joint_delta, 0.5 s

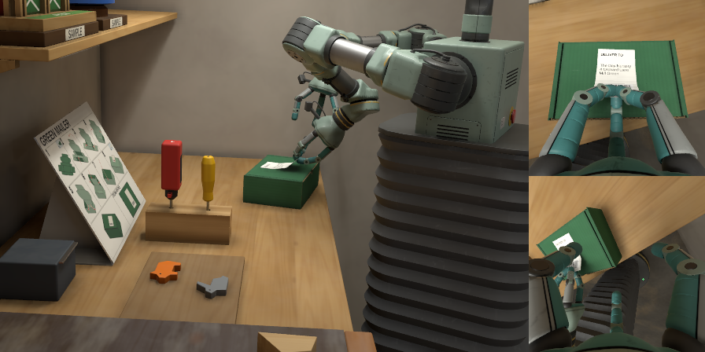R joints 99 54 -99 104 -105 82 -22, 517 -237 1040, 13 28 -95, -65 -70 -29, 108, tips 0 -62 147, 53 31 147, -54 31 147. L joints 102 -12 -122 110 -156 106 49, 475 -59 974, 69 15 -71, 53 -77 35, 0, tips 0 4 146, 6 -4 146, -7 -5 146. Torso joints 424. Base. Camera -312 1636 1438, 45 -85 -27, -88 -48 5

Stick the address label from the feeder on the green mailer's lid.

R500500500499500500500501t500500500i500500500m500500500 L475572564455596419404500t500502500i502499500m498499499 B500500500
